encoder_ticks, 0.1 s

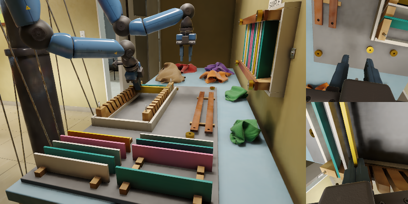R joints -50 3 82 23 -61 43, 315 184 76, 0 53 -85, 0 -85 -53, 5. L joints 15 18 88 0 -107 -105, 527 339 193, 0 0 -100, -100 0 0, 32. Torso joints 831. Base. Camera 667 -728 328, -28 90 -32, 96 28 -3
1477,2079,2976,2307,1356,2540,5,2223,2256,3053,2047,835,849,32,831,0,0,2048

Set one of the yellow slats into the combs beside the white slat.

1471,2091,2944,2309,1376,2538,18,2223,2256,3053,2047,835,849,32,831,0,0,2048
